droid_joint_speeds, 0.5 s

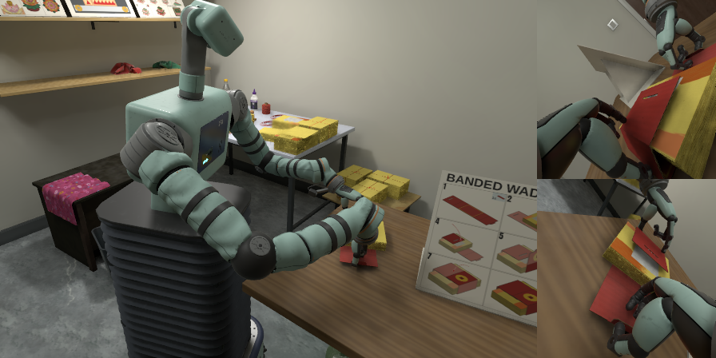R joints 61 30 -50 79 94 -79 -8, 532 -38 5, -3 -13 -99, 20 97 -13, 12, tips 15 21 91, 14 56 91, 5 37 62. L joints 19 34 -21 114 32 -52 32, 528 160 29, 41 -17 -90, -82 36 -44, 45, tips 11 -1 104, 13 -81 105, 5 -37 62. Torso joints 207. Base. Camera 493 -823 602, -24 87 -42, 96 27 1

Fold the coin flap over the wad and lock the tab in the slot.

[0.00, 0.01, 0.01, 0.03, -0.01, 0.01, 0.01, 1.00, 0.000, 0.000, 0.000, 0.000, 0.000, 0.000, 0.000, 0.000, 0.000, 0.01, 0.02, 0.00, 0.02, 0.03, -0.04, 0.01, 0.46, 0.000, 0.000, 0.000, 0.000, 0.000, 0.000, 0.000, 0.000, 0.000, 0.000, 0.000, 0.000, 0.000]
